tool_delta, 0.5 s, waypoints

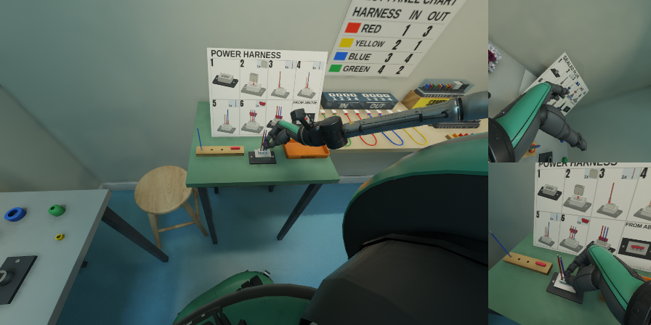R 98 433 430, -60 80 -4, -7 0 100, 0, tips 11 43 123, 17 52 125, 7 44 68, -10 41 60, -22 40 54. L -563 237 -197, -6 -13 99, 98 -20 3, 96, tips 15 12 123, 21 -106 124, 4 -106 125, -13 -107 122, -28 -104 102. Base. Head -29 45. Camera 501, 4 78 63, 100 -6 0

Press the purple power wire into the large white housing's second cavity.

R501500499t505501500i500499499m500500502r500499503l501499503 L500500500 B500500500
